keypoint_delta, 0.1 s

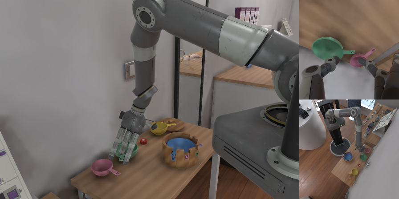R -121 563 911, -35 94 1, -13 -4 -99, 56, tips 0 -40 175, 30 124 157, 0 39 178, -30 125 157. Base. Camera 678, -1 35 94, 100 2 0

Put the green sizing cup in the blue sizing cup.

R488516501501500505501500496t500499500i500500500m500500500r500500500 B500500500
